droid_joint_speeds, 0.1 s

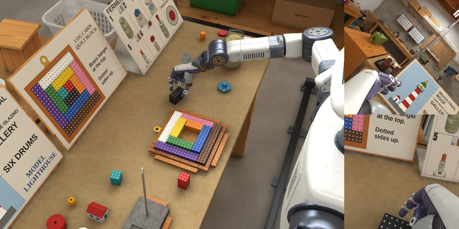R joints 42 72 -55 95 67 -38 49, 587 -396 43, 11 39 -91, 96 -28 -1, 25, tips 15 19 124, 15 74 126, 6 43 74, -10 40 66, -21 39 59. L joints -5 19 51 124 80 -63 49, 454 421 257, 65 -76 -6, -76 -65 -3, 96, tips 15 12 123, 21 -106 124, 4 -106 125, -13 -107 122, -28 -104 102. Torso joints 659. Base. Camera 197 569 1043, 27 -62 -74, -92 -39 0

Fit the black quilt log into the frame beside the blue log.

[-0.01, -0.01, 0.00, -0.02, 0.00, 0.01, -0.01, 0.80, 0.000, 0.000, 0.000, 0.000, -0.012, 0.000, 0.000, 0.000, 0.000, 0.000, 0.000, 0.000, 0.000, 0.000, 0.000, 0.00, 0.00, 0.00, 0.00, -0.01, 0.00, 0.00, 0.00, 0.000, 0.000, 0.000, 0.000, 0.000, 0.000, 0.000, 0.000, 0.000, 0.000, 0.000, 0.000, 0.000, 0.000, 0.000, 0.000, 0.000, 0.000, 0.00]
